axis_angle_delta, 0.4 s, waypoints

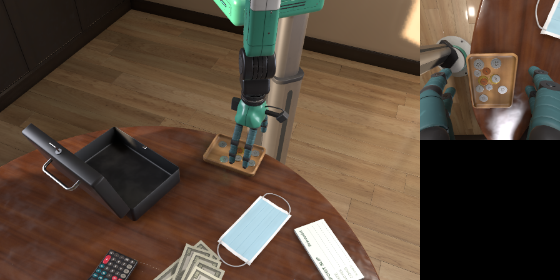R 194 385 64, 0 0 -100, 70 71 0, 126, tips 18 -71 147, 18 72 148, -18 71 147, -18 -72 148. Camera 556 1055 821, -25 -67 -70, -94 35 0

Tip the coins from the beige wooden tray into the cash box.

position: 0.0 0.4 -4.3; rotation: 0.03 -0.02 -1.00 0.4; gripper: 11.7; thumb: 0.0 0.5 0.1; index: 0.0 -0.8 0.1; middle: 0.0 -0.9 0.1; ring: 0.0 0.9 0.2
